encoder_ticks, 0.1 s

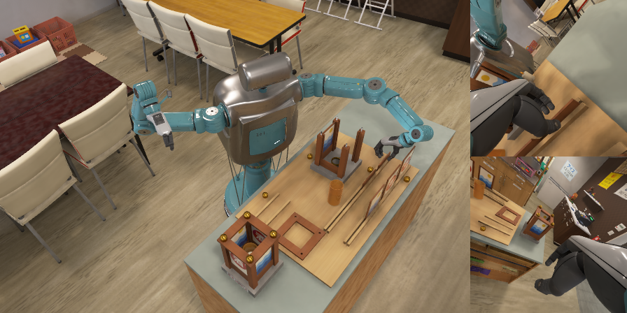R joints 103 113 -23 113 117 -111 14, 240 -469 1155, 0 0 -100, 100 0 0, 20, tips 15 22 124, 15 71 126, 7 43 74. L joints 114 48 -113 54 127 -111 -153, 514 408 870, 4 -10 -99, 92 38 0, 22, tips 15 -28 124, 21 -65 125, 4 -66 125. Torso joints 181. Base. Camera 1280 -565 2101, -65 22 -73, 42 90 -10
3219,3333,1792,3337,3382,781,2209,20,15,22,124,15,71,126,7,43,74,3345,2590,757,2664,3490,781,305,22,15,-28,124,21,-65,125,4,-66,125,181,0,0,2048

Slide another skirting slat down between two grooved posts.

3219,3333,1792,3337,3382,781,2209,21,16,22,124,16,71,126,6,43,73,3321,2589,761,2667,3480,804,303,22,15,-28,124,21,-65,125,4,-66,125,181,0,0,2048
